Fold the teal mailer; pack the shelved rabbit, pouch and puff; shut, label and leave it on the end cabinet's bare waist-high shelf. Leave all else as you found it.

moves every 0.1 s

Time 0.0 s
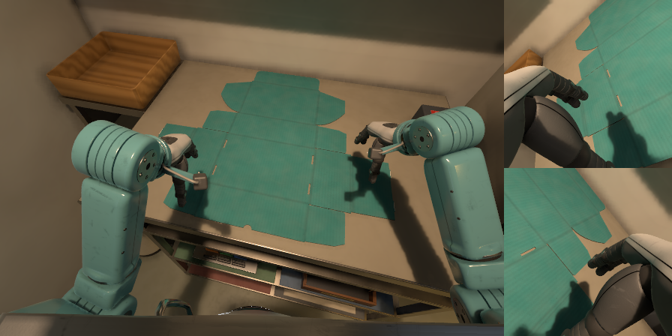C555 R572615340500600500502500600096t515488623i521606624m504606625e592602256 L468603319500600500498500400096t515512623i521394624m504394625e441609257 E501554

hold
B500504494
B501515479
B502527462
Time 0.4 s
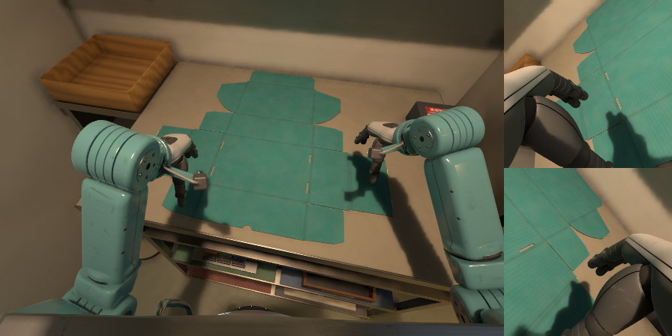C555 R571615340500600500502500600096t515488623i521606624m504606625e592602258 L468602319500600500498500400096t515512623i521394624m504394625e441609256 E501554

B503536449
B503540444
B503537448
B502527460
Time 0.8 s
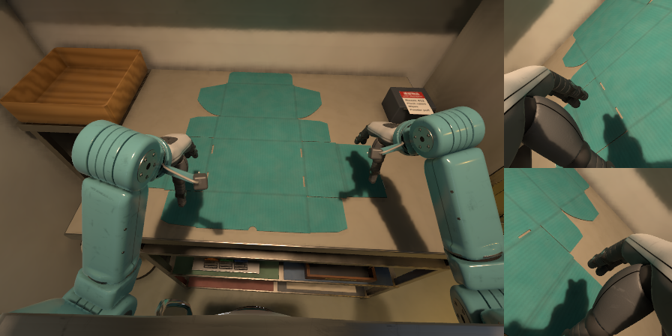C555 R572615340500600500502500600096t515488623i521606624m504606625e593602257 L469603319500600500498500400096t515512623i521394624m504394625e442609256 E501554

B501514479
hold
hold
hold
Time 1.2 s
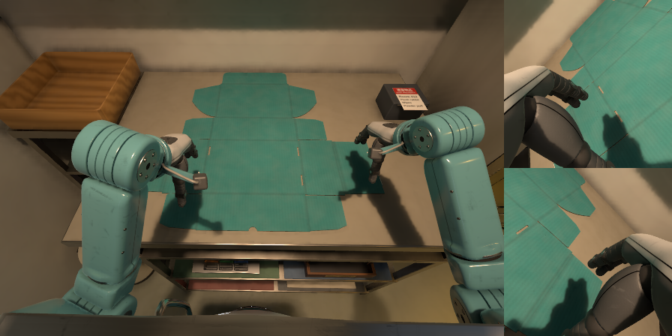C555 R572615340500600500502500600096t515488623i521606624m504606625e591602256 L468603319500600500498500400096t515512623i521394624m504394625e440609257 E501554

hold
hold
hold
hold
E499490
